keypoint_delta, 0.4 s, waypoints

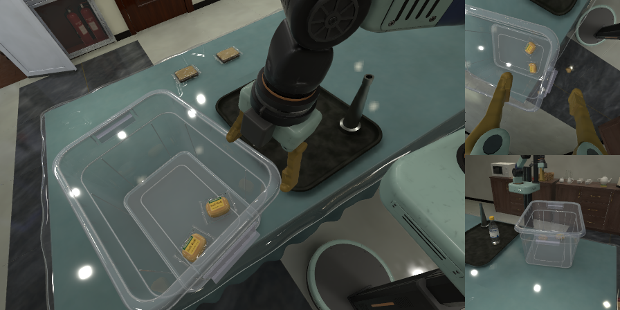R 2 294 202, -22 97 8, 67 21 -71, 100. Camera 756, -12 81 58, 99 14 0

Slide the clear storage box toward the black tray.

R500598500
